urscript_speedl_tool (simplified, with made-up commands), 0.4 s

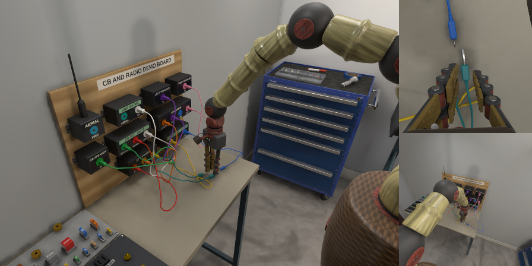R 60 694 859, -1 100 -4, 59 -3 -81, 23. Camera 743, 0 52 86, 100 -1 0

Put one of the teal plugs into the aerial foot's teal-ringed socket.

speedl(in_tool([-0.020, 0.010, 0.024, 0.08, 0.08, -0.28]), a=5)
rq_move(210)
